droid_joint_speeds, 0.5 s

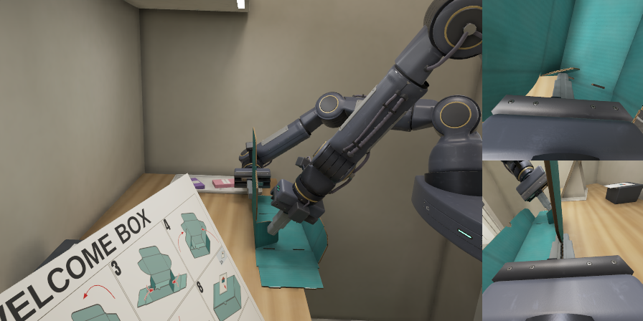R joints 36 79 13 41 39 91 54, 593 -249 865, 7 98 -19, 100 -8 -3, 3. L joints -22 60 -3 95 79 -4 26, 565 -46 856, 45 -34 -83, -89 -8 -45, 0. Torso joints 551. Base. Camera 708 711 1222, -8 -96 -26, -100 7 4

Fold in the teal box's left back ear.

[0.00, 0.00, 0.00, 0.00, 0.00, 0.00, 0.00, 1.00, -0.17, 0.04, 0.10, -0.07, 0.21, -0.39, -0.26, 1.00, 0.001, 0.000, 0.000, 0.000]
